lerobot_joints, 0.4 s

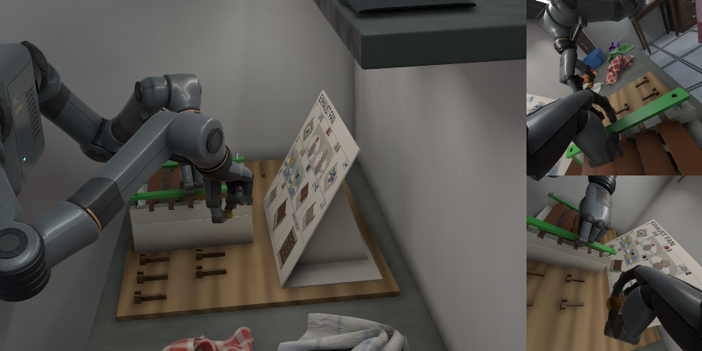R joints 22 58 -19 127 74 -73 -7, 503 -160 150, 0 0 -100, 52 85 0, 10, tips 17 28 107, 25 63 109, 6 45 63, -14 43 57. L joints 23 33 -29 132 61 -86 -13, 433 15 133, 1 -5 -100, -20 98 -5, 6, tips 17 -31 107, 25 -62 109, 6 -45 64, -14 -43 56. Torso joints 628. Base. Camera 496 -1497 741, 5 93 -36, 100 -8 -5
{"right_j1.pos": 22.4, "right_j2.pos": 58.4, "right_j3.pos": -19.3, "right_j4.pos": 127.3, "right_j5.pos": 74.2, "right_j6.pos": -73.4, "right_j7.pos": -6.9, "right_grip.pos": 10, "right_thumb_x.pos": 17.4, "right_thumb_y.pos": 27.9, "right_thumb_z.pos": 107.4, "right_index_x.pos": 25.4, "right_index_y.pos": 62.9, "right_index_z.pos": 108.9, "right_middle_x.pos": 5.6, "right_middle_y.pos": 44.9, "right_middle_z.pos": 63.1, "right_ring_x.pos": -13.5, "right_ring_y.pos": 42.7, "right_ring_z.pos": 56.5, "left_j1.pos": 23.3, "left_j2.pos": 32.7, "left_j3.pos": -29.5, "left_j4.pos": 131.7, "left_j5.pos": 61.0, "left_j6.pos": -85.5, "left_j7.pos": -13.1, "left_grip.pos": 6, "left_thumb_x.pos": 17.5, "left_thumb_y.pos": -31.2, "left_thumb_z.pos": 107.3, "left_index_x.pos": 25.3, "left_index_y.pos": -61.8, "left_index_z.pos": 108.7, "left_middle_x.pos": 5.6, "left_middle_y.pos": -44.9, "left_middle_z.pos": 63.5, "left_ring_x.pos": -13.6, "left_ring_y.pos": -43.2, "left_ring_z.pos": 56.5, "t1.pos": 628.4, "forward.pos": 0.0, "left.pos": 0.0, "turn_left.pos": 0.0}

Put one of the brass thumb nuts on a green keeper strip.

{"right_j1.pos": 22.6, "right_j2.pos": 58.4, "right_j3.pos": -19.3, "right_j4.pos": 127.1, "right_j5.pos": 74.3, "right_j6.pos": -73.4, "right_j7.pos": -7.0, "right_grip.pos": 0, "right_thumb_x.pos": 17.7, "right_thumb_y.pos": 34.3, "right_thumb_z.pos": 104.8, "right_index_x.pos": 24.4, "right_index_y.pos": 55.0, "right_index_z.pos": 105.2, "right_middle_x.pos": 5.6, "right_middle_y.pos": 44.4, "right_middle_z.pos": 63.5, "right_ring_x.pos": -13.5, "right_ring_y.pos": 42.8, "right_ring_z.pos": 56.5, "left_j1.pos": 22.3, "left_j2.pos": 32.9, "left_j3.pos": -30.6, "left_j4.pos": 130.5, "left_j5.pos": 60.5, "left_j6.pos": -84.5, "left_j7.pos": -14.5, "left_grip.pos": 0, "left_thumb_x.pos": 19.4, "left_thumb_y.pos": -38.2, "left_thumb_z.pos": 104.8, "left_index_x.pos": 24.3, "left_index_y.pos": -54.8, "left_index_z.pos": 105.4, "left_middle_x.pos": 5.6, "left_middle_y.pos": -45.0, "left_middle_z.pos": 63.4, "left_ring_x.pos": -13.5, "left_ring_y.pos": -42.8, "left_ring_z.pos": 56.5, "t1.pos": 628.3, "forward.pos": 0.0, "left.pos": 0.0, "turn_left.pos": 0.0}
